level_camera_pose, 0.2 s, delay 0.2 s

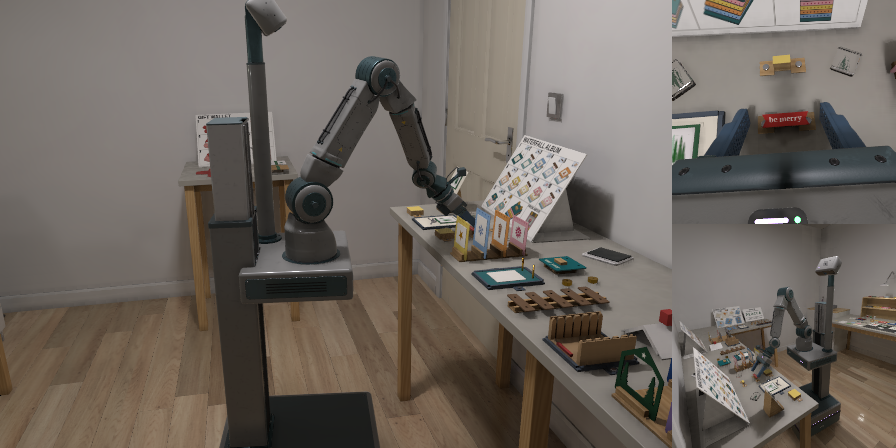R 413 518 1709, 68 72 12, 18 0 -98, 76. Base. Camera 564, -1 29 96, 100 3 0
R603629677568572512518500402076 B500500500

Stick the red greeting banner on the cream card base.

R604632678568572512518500402076
